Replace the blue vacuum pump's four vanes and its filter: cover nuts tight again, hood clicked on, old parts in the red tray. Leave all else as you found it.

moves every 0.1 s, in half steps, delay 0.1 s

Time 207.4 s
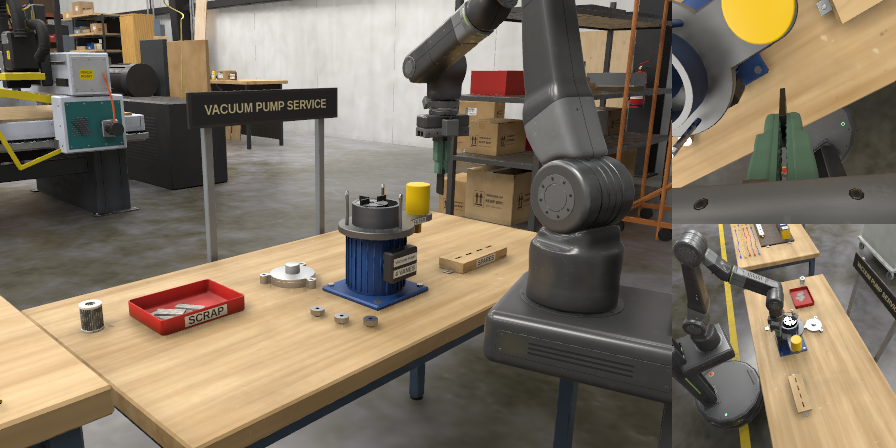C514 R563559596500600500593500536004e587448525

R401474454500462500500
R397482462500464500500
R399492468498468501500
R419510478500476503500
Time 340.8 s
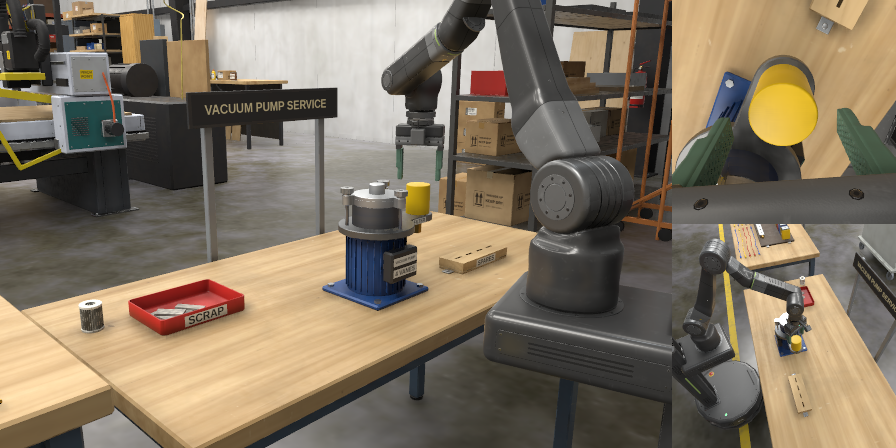C514 R556568617500600500596500471080e577458542

R500538497
R502534496
R500528497
R500516497
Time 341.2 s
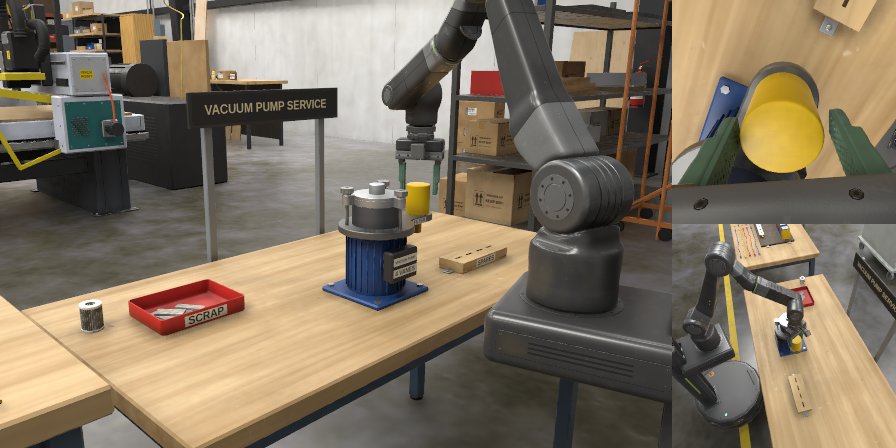C514 R556576617500600500596500471068e575461546

hold
hold
R500496497500500500480
hold
hold
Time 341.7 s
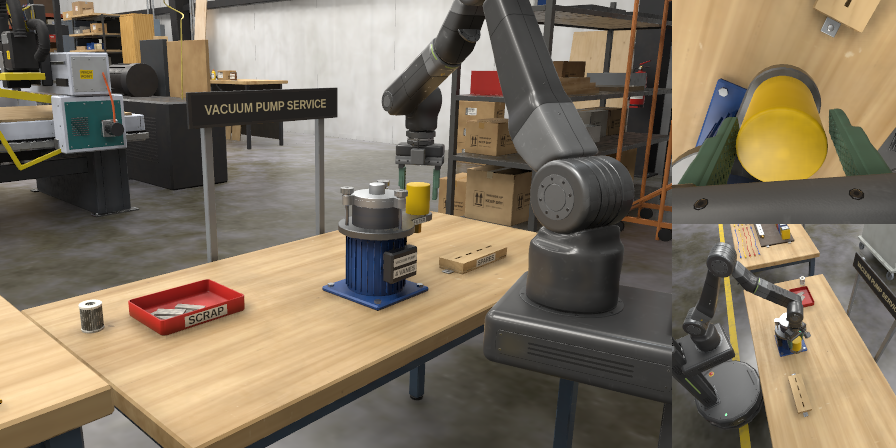C514 R556579617500600500596500471068e575461547

hold
hold
hold
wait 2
R502490496
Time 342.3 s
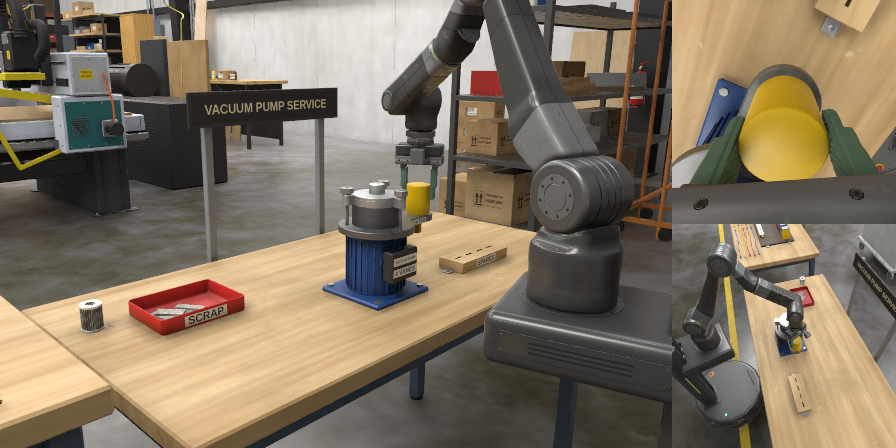C514 R556579617500600500596500471057e575461547

R502482496
R503480498
R502478499
R500464497
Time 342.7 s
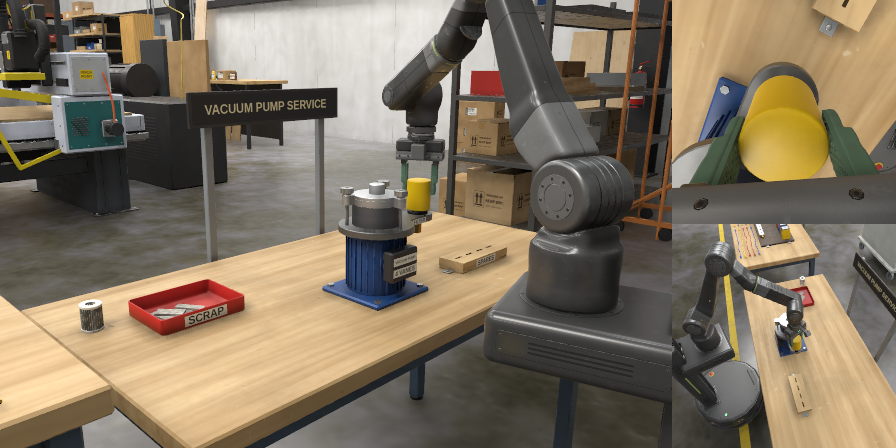C514 R556575617500600500596500471057e576460546

R499450498
R500440497
R500440497
R500458497
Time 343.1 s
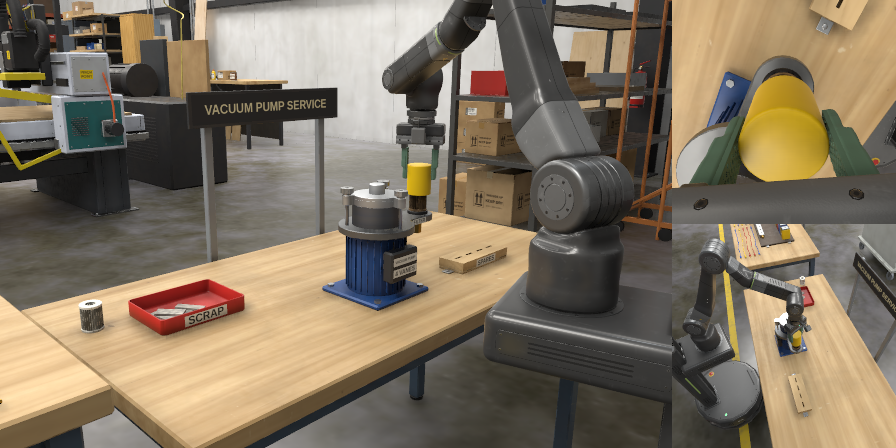C514 R556565617500600500596500471057e578457542

hold
hold
hold
R509480486500496500500
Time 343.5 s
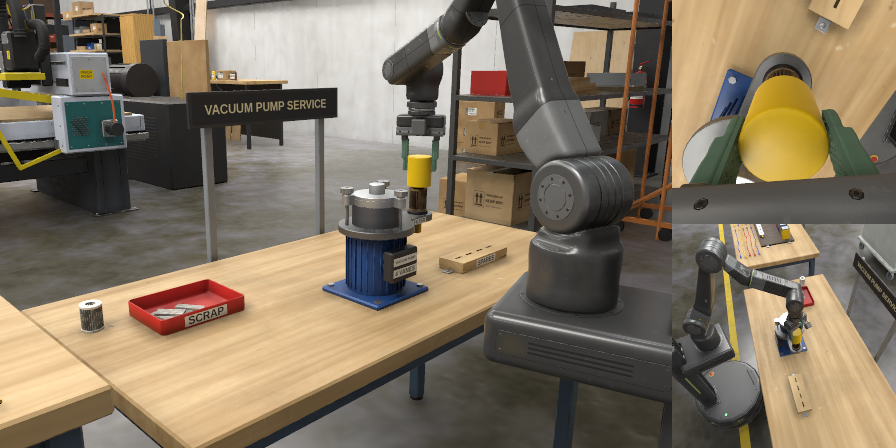C514 R556562617500600500596500471057e579456540

R523466471500494500500
R543474451500490500500
R557500436500484500500
R559530432500482500500
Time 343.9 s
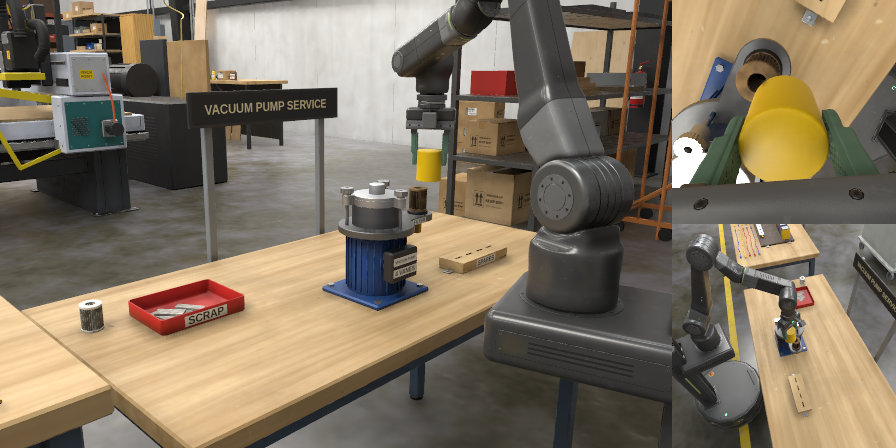C514 R562557609500600500597500477057e583452534

R552556436500480500500
R542576449500478500500
R535588459499478498500
R528594467499478498500
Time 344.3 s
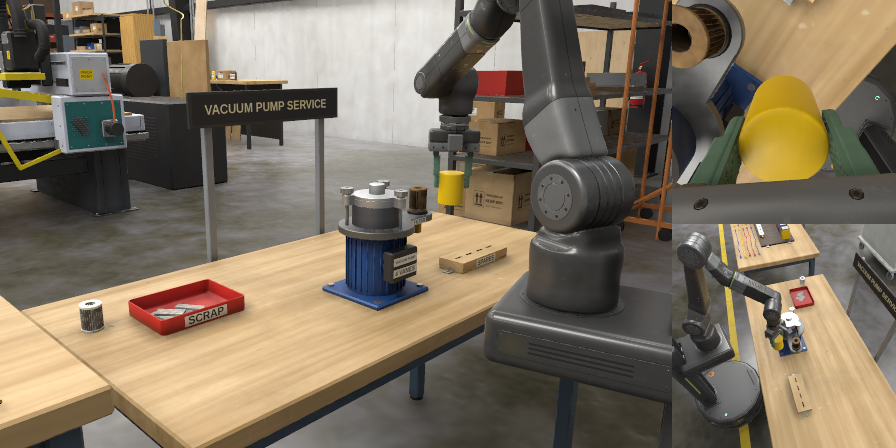C514 R573571597499600500600501493057e587450529

R521596475500478500500
R516598481500478500500
R511600484500478500500
R509600488500480500500
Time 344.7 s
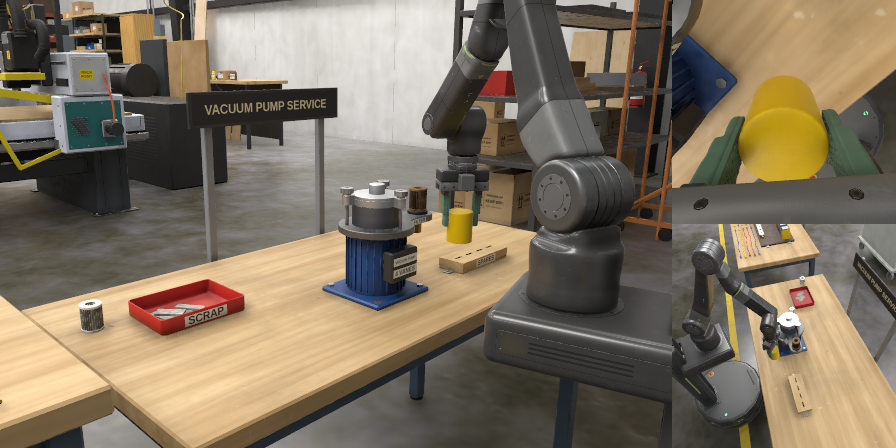C514 R577592592500600499600500510057e583455540

R506596491501482502500
R502580493501486502500
R502560496502492499500
R502540499502496499500
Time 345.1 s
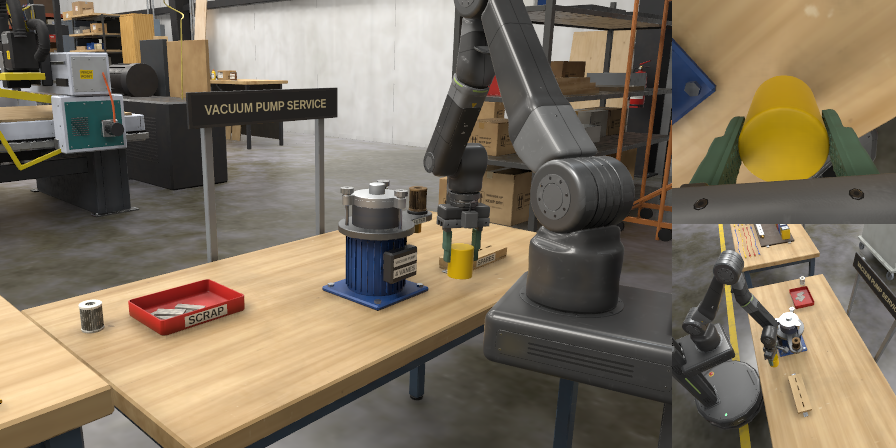C514 R578612591499600499598501522057e577466555

R499530498
R499526498
R500524497500500500521
hold
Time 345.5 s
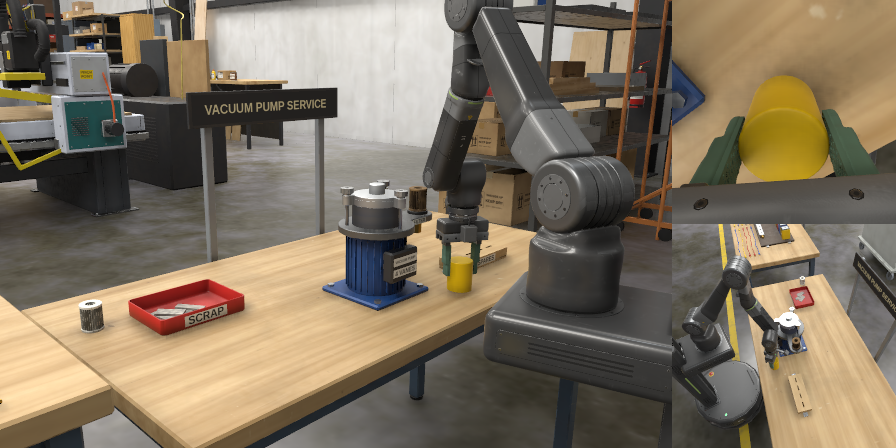C514 R578619591500600500597500523057e574472561

R500502497
hold
hold
hold
R502478499
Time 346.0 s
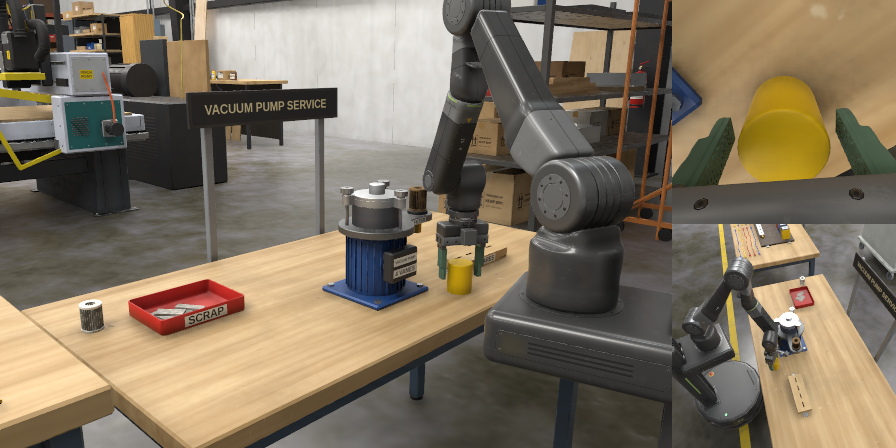C514 R578620591500600500597500523078e573474563

R502456499
R500440497
R499434498
R497420502
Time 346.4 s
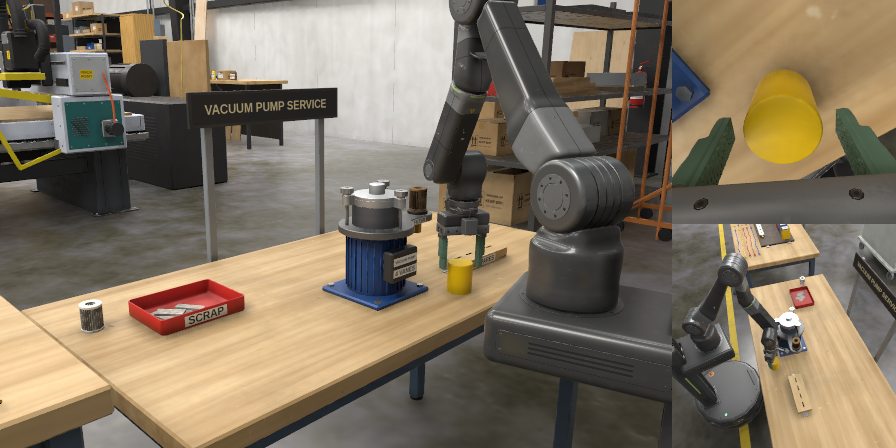C514 R578613591500600500597500523078e576468557

R494406505500500500484
R488398511
R483400517
R476404525
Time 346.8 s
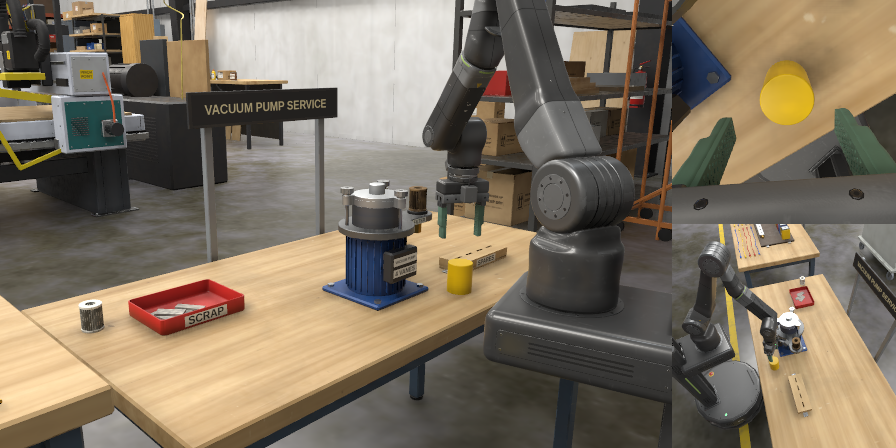C514 R577593593500600500597500523065e582457543

R468410534
R459418545
R452430553
R444450562
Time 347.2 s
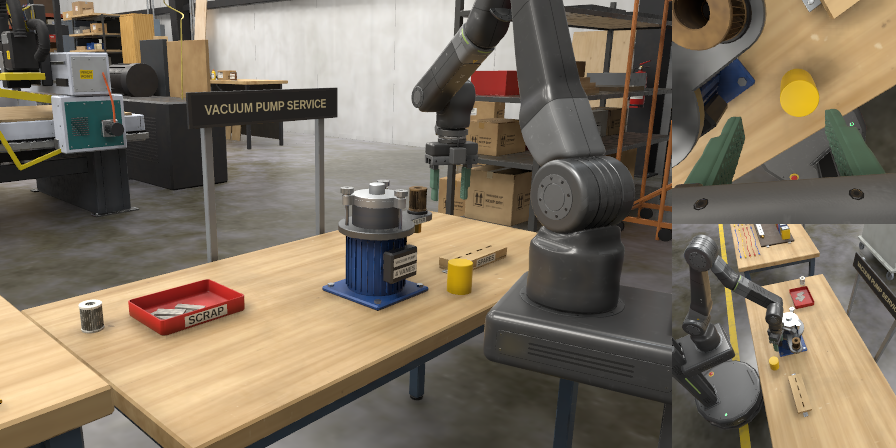C514 R570574601500600500597500523062e584452534

R440470567
R450500557
R466524538
R483538517
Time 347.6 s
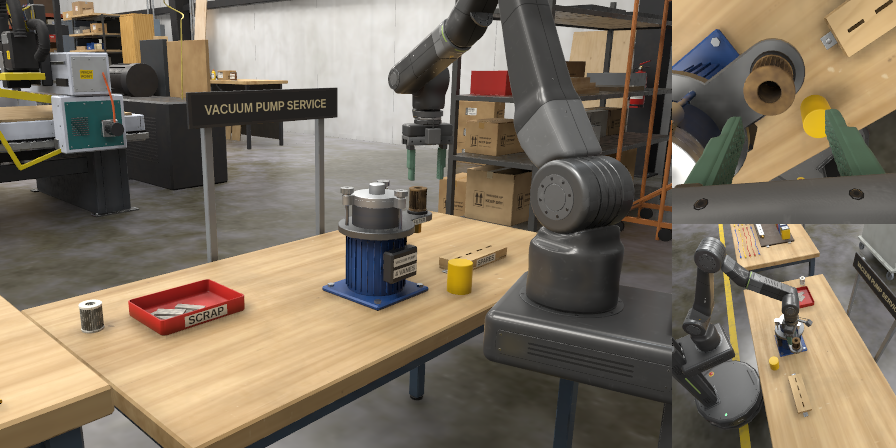C514 R558567614500600499597500523062e579456540

R495542504
R500542497
R500536497
R500520497
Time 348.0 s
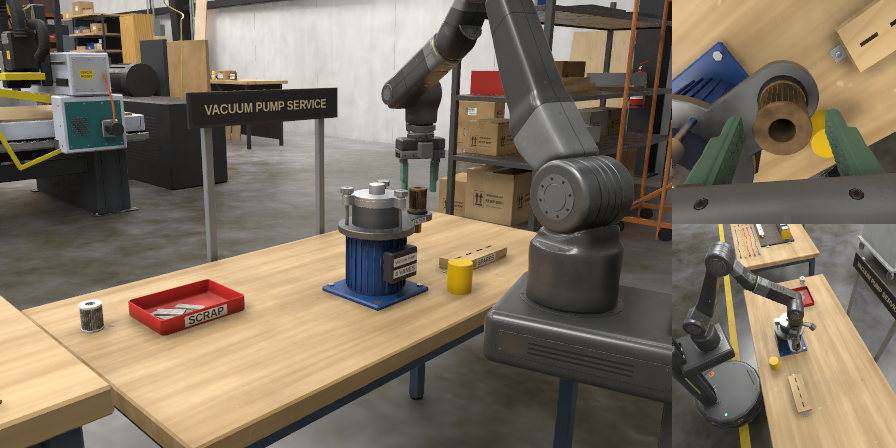C514 R556576617500600500597500523062e575461546

hold
hold
R502498496500500500477
hold
